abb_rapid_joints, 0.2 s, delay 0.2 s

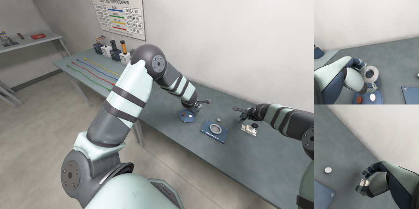R joints 124 -10 -1 75 4 -13 17, 675 -152 103, 1 3 -100, 99 -16 1, 31, tips 13 17 105, 20 61 105, 5 61 105, -8 34 56. L joints 129 3 25 100 26 17 46, 620 94 109, 30 -42 -86, -82 -57 -1, 42, tips 13 -12 105, 17 -67 105, 2 -66 106, -11 -59 102. Torso joints 729. Camera 121 46 610, 54 39 -75, 58 -81 0
T_ROB_R: MoveAbsJ [123.9,-9.9,-1.2,74.6,3.6,-12.5,17.4], vmax, fine, tool0;
T_ROB_R: g_MoveTo 31.3;
T_ROB_R: Set_thumb [12.6,17.3,104.5];
T_ROB_R: Set_index [19.6,61.4,105.2];
T_ROB_R: Set_middle [5.4,61.0,105.4];
T_ROB_R: Set_ring [-8.4,33.6,55.8];
T_ROB_L: MoveAbsJ [129.1,3.0,25.2,99.8,26.1,17.0,46.2], vmax, fine, tool0;
T_ROB_L: g_MoveTo 42.4;
T_ROB_L: Set_thumb [12.5,-11.7,104.8];
T_ROB_L: Set_index [17.2,-66.8,105.4];
T_ROB_L: Set_middle [2.5,-66.5,105.5];
T_ROB_L: Set_ring [-10.8,-59.1,101.9];
Set_torso [729.3];

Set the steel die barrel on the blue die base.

T_ROB_R: MoveAbsJ [124.0,-9.9,-1.1,74.7,3.6,-12.4,17.5], vmax, fine, tool0;
T_ROB_R: g_MoveTo 31.7;
T_ROB_R: Set_thumb [12.8,17.0,104.6];
T_ROB_R: Set_index [19.6,61.0,105.4];
T_ROB_R: Set_middle [5.6,61.4,105.1];
T_ROB_R: Set_ring [-8.6,33.6,56.0];
T_ROB_L: MoveAbsJ [128.7,-5.0,31.2,99.1,28.0,16.5,48.1], vmax, fine, tool0;
T_ROB_L: g_MoveTo 27.5;
T_ROB_L: Set_thumb [15.9,-48.3,92.7];
T_ROB_L: Set_index [16.6,-44.3,99.6];
T_ROB_L: Set_middle [4.1,-52.9,102.3];
T_ROB_L: Set_ring [-10.4,-56.2,101.2];
